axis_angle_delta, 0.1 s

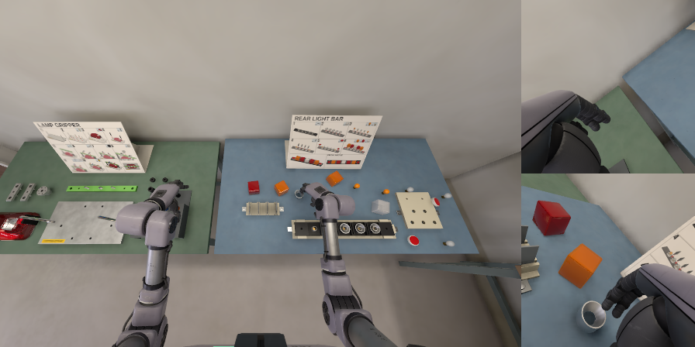R 457 -228 76, 0 1 -100, 88 47 0, 56, tips 15 11 124, 24 82 125, 5 82 126, -11 40 66, -27 37 59. L 400 309 232, 0 0 -100, -100 0 0, 96, tips 15 12 123, 26 -105 124, 5 -106 125, -16 -106 122, -40 -102 103. Base. Head 0 66. Camera 220 0 892, 41 0 -91, 0 -100 0

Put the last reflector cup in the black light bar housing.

right position: 3.3 2.5 -0.7; rotation: 0.00 0.00 1.00 2.0; gripper: 5.6; thumb: 0.0 -0.1 0.0; index: 0.0 0.0 0.0; middle: 0.0 0.1 0.0; ring: 0.0 0.0 0.0; little: 0.0 0.0 0.0
left rotation: -0.94 0.34 -0.06 0.2; thumb: 0.0 0.0 0.0; index: 0.0 0.0 0.0; middle: 0.0 0.0 0.0
